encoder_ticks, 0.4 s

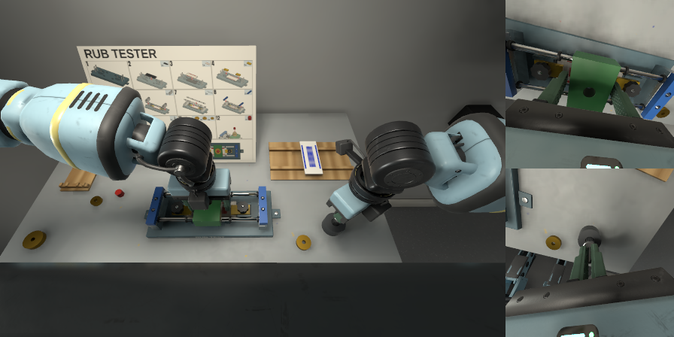R joints 95 52 -84 135 77 -92 52, 344 -195 79, 0 0 -100, 51 -86 0, 7. L joints 116 30 -109 122 -98 74 -88, 375 101 57, 0 0 -100, 0 -100 0, 72. Torso joints 435. Base. Head 0 56. Camera 169 0 514, 56 0 -83, 0 -100 0
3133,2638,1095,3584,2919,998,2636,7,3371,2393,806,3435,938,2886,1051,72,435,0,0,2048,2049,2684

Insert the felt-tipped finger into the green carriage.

3152,2638,1113,3591,2950,982,2642,0,3389,2401,823,3446,964,2902,1048,72,435,0,0,2048,2048,2684
